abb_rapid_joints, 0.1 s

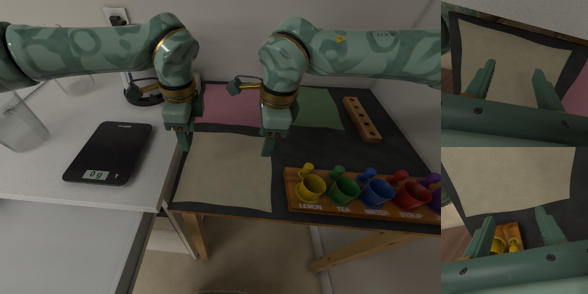R joints 109 31 -98 106 -115 103 -42, 459 -107 996, 1 -1 -100, 100 -8 1, 58. L joints 107 26 -96 100 -116 104 127, 472 81 998, 0 0 -100, 100 -8 0, 55. Torso joints 303. Base. Head 0 50. Camera 157 0 1334, 64 0 -77, 0 -100 0
T_ROB_R: MoveAbsJ [108.5,30.6,-97.8,106.4,-115.3,103.0,-42.4], vmax, fine, tool0;
T_ROB_R: g_MoveTo 57.9;
T_ROB_L: MoveAbsJ [106.8,25.5,-95.8,100.3,-116.0,104.5,126.5], vmax, fine, tool0;
T_ROB_L: g_MoveTo 54.8;
Set_torso [302.6];
Set_base [0.0,0.0,0.0];
Set_head [0.1,50.0];

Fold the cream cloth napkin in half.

T_ROB_R: MoveAbsJ [105.5,31.3,-99.2,107.4,-117.8,100.0,-40.5], vmax, fine, tool0;
T_ROB_L: MoveAbsJ [103.5,25.2,-96.9,100.2,-118.2,101.7,128.2], vmax, fine, tool0;
Set_base [0.1,0.0,0.0];
Set_head [0.2,50.1];
